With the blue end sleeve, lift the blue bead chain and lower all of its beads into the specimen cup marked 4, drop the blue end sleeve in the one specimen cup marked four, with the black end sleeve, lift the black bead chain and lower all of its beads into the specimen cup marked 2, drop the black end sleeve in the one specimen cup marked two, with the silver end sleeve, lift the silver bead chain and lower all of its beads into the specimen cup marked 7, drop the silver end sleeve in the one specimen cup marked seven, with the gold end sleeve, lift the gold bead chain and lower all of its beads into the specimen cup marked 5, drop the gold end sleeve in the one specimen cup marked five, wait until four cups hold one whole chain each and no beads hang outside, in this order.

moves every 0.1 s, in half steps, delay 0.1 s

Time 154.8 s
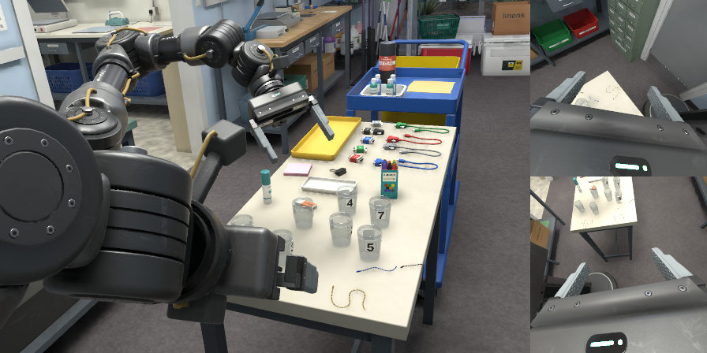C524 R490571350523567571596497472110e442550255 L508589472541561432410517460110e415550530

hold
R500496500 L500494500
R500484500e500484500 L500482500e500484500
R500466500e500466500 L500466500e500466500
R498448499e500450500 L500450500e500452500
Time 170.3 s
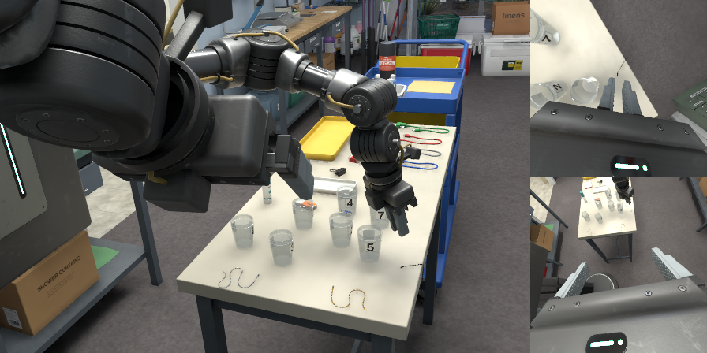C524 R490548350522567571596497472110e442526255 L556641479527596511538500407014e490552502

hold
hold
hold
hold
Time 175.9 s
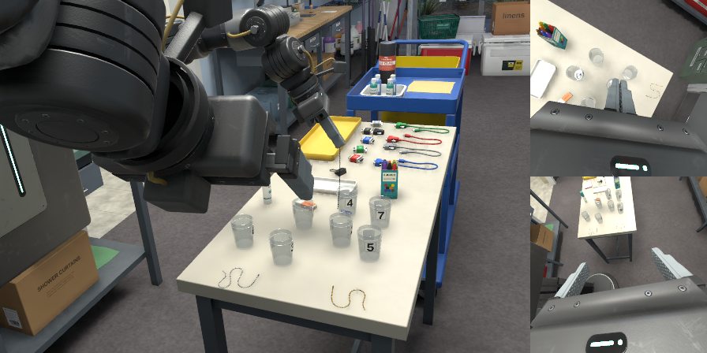C524 R490548350522567571596497472110e442526254 L529602507550587494489500401001e438547530

hold
hold
hold
hold
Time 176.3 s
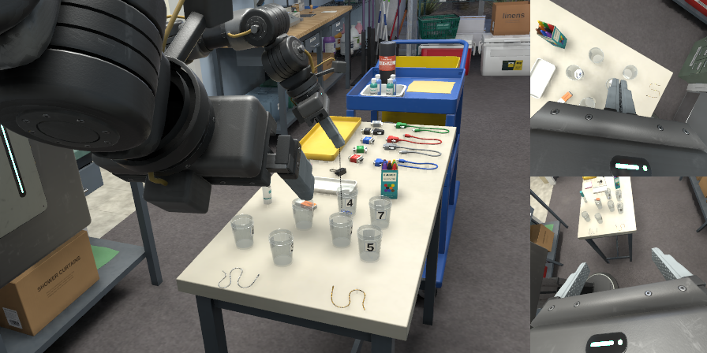C524 R490548350522567571596497472110e442526254 L529602506549587494489500401001e438547530

hold
L500500500
hold
hold
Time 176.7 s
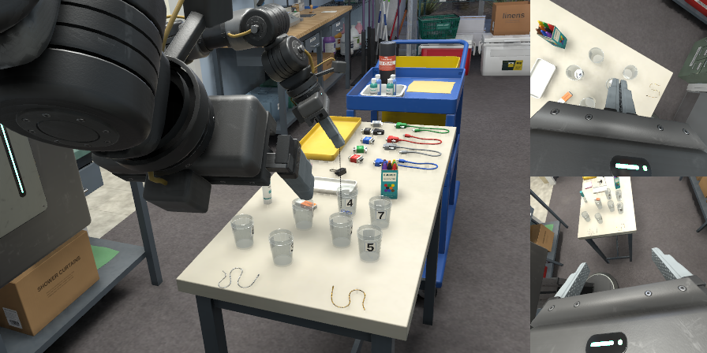C524 R490548350522567571596497472110e442526254 L529602507549587494489500401001e438547530

hold
hold
hold
hold
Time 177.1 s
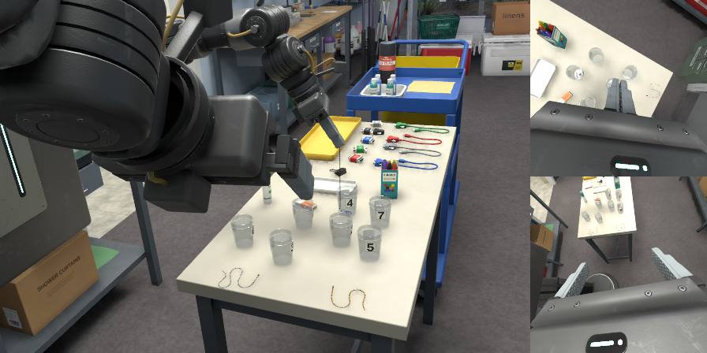C524 R490548350522567571596497472110e442526254 L529602507549587494489500401001e438547530

hold
hold
hold
hold
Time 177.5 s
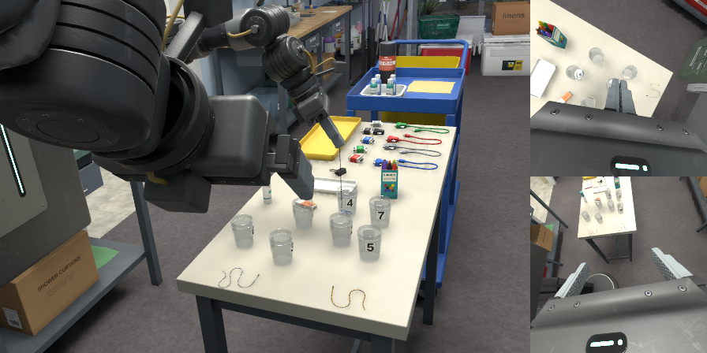C524 R490548350522567571596497472110e442526254 L529602507549587494489500401001e438547530

hold
hold
hold
hold
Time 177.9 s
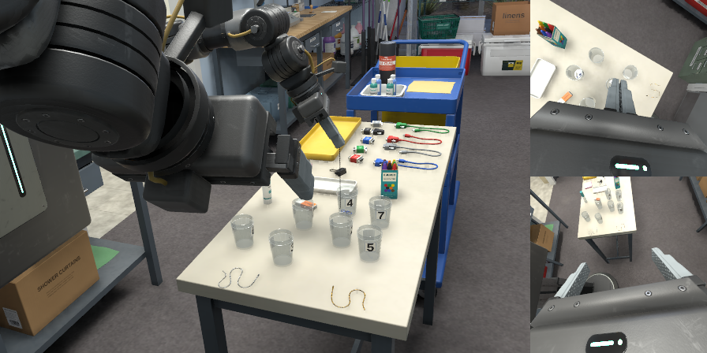C524 R490548350522567571596497472110e442526254 L529602507549587494489500401001e438547530

hold
hold
hold
hold
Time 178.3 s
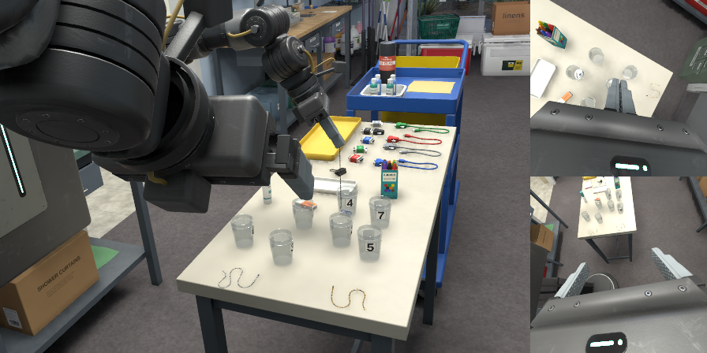C524 R490548350522567571596497472110e442526254 L529602507549587494489500401001e438547530

hold
hold
hold
hold
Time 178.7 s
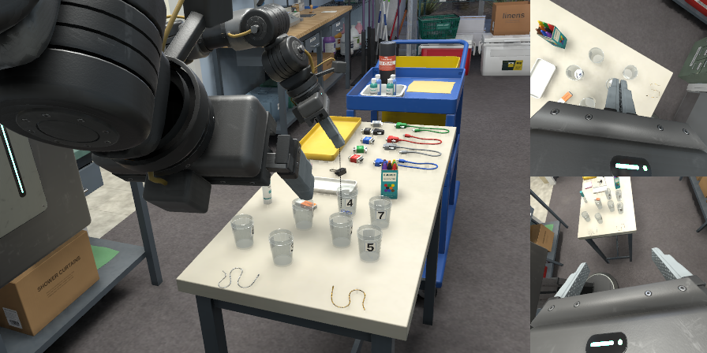C524 R490548350522567571596497472110e442526254 L529602507549587494489500401001e438547530

L500512500502504501500
L500528500502510501500
L500556500501520503500
L498580499501528503500
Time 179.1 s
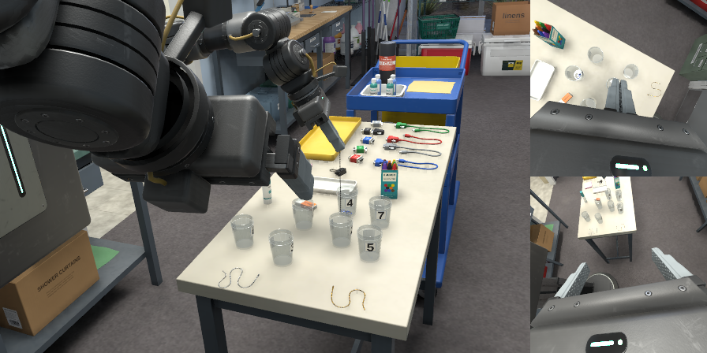C524 R490548350523567571596497472110e442526254 L529605507548587493485500401001e439546530

L497596501501534506500
L498598499502536504500e521504497
L501596498502534504500e526506493
L499596497502534504500e536506492
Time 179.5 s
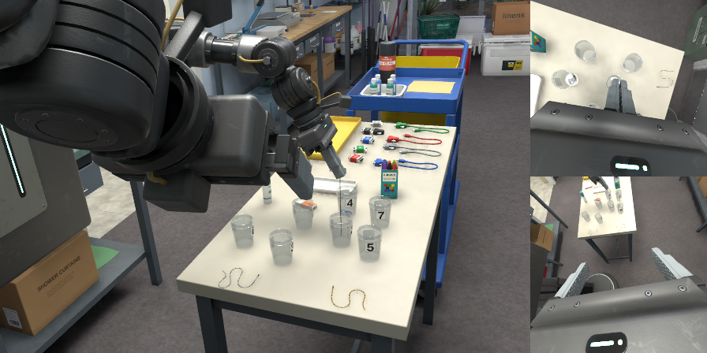C524 R490548350523567571596497472110e442526254 L529623506543589484464501407001e440546530

L502594497502534504500
L499600497501534506500
L501586498502526504500
L500568500501516503500
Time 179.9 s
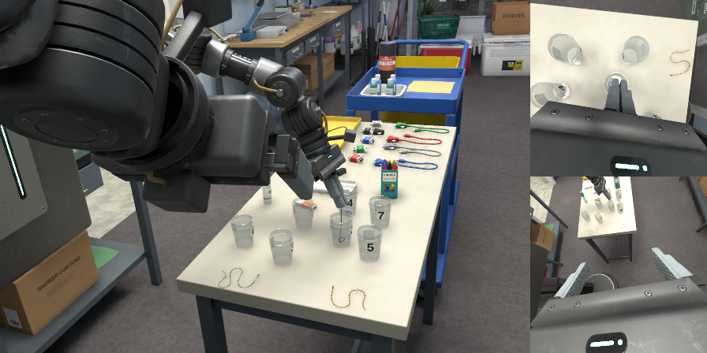C524 R490548350523567571596497472110e442526255 L530641506536590476445500417001e449547528

L500546500
L497534501500502500514
L498518499501500498507
hold
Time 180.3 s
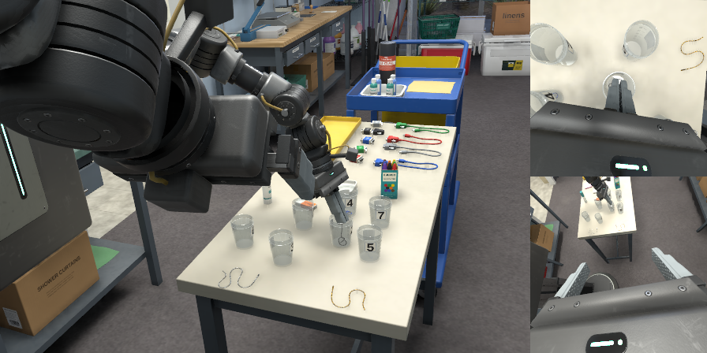C524 R490548350523567571596497472110e442526255 L530650506534591475440500420001e456548525

hold
hold
hold
hold
